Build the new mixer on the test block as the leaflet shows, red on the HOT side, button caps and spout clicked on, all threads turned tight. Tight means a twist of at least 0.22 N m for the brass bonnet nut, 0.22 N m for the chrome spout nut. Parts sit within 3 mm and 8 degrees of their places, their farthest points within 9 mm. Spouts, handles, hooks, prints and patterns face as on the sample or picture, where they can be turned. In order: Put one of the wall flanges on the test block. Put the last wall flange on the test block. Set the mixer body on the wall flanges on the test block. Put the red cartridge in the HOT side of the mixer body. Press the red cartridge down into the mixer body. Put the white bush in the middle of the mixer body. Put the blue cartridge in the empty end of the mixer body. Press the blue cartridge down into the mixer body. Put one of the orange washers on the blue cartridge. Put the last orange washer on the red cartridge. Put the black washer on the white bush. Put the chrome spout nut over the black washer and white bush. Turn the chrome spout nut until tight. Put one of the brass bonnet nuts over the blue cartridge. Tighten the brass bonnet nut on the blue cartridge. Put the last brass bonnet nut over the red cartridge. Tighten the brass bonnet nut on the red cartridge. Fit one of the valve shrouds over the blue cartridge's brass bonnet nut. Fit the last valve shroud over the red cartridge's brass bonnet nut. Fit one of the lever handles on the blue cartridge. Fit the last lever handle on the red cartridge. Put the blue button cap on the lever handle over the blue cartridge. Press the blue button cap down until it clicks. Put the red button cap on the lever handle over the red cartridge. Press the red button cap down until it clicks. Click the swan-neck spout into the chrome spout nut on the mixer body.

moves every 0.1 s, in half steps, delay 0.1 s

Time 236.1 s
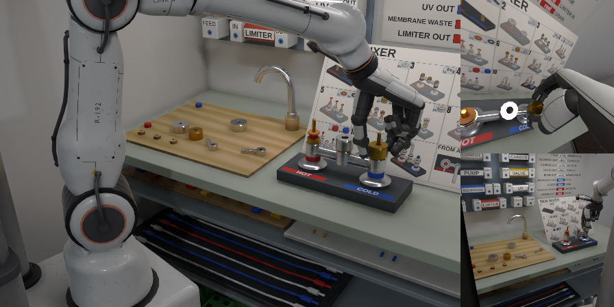C525 R577615497499600500591501540045t521534677i533600678m509600678r486557594l469555585e454524447

R497496495507462487500
R500496496504460496500
R502496499502458499500
R500496500502454499500
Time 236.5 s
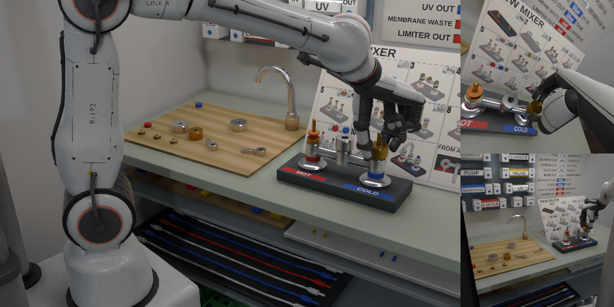C525 R577614496504600503575495566045t521534677i533600678m509600678r486557594l469555585e455524446

R498494501503446501500
R499494498503440501500
R500496500501432502500
R500496500502422504500
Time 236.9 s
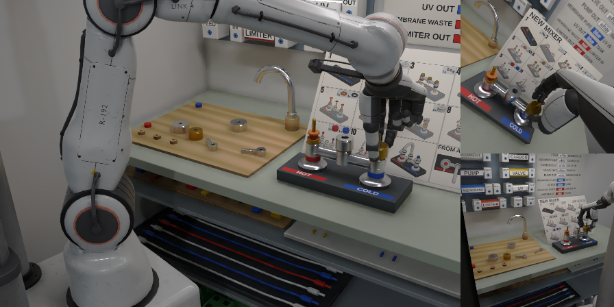C525 R576613497503600505538494592045t521534677i533600678m509600678r486557594l469555585e467526447

R499494498502420504500
R499494498502424504500
R497496499500438504500
R497498499500460504500
